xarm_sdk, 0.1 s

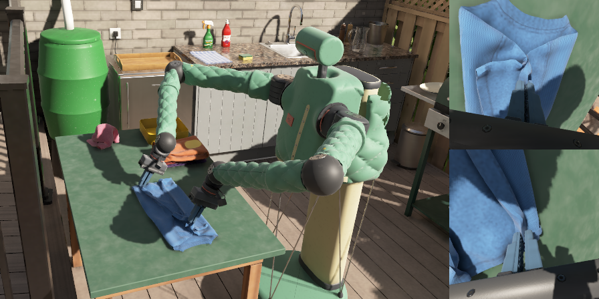R 778 -177 828, 49 0 -87, 87 0 49, 5. L 680 169 848, 48 0 -88, 88 0 48, 3. Base. Camera 1232 1521 1856, -40 -81 -44, -91 41 7
right.set_servo_cartesian([777.7, -177.0, 828.2, 150.6, 0.3, 90.0])
right.set_gripper_position(38)
left.set_servo_cartesian([680.2, 168.8, 847.8, 151.3, -0.1, 89.8])
left.set_gripper_position(20)
base.move(0.0, 0.0, 0.0)

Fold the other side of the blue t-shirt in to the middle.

right.set_servo_cartesian([777.7, -177.3, 824.7, 149.9, 0.0, 90.0])
right.set_gripper_position(52)
left.set_servo_cartesian([678.2, 168.1, 839.3, 150.4, 0.1, 89.7])
left.set_gripper_position(3)
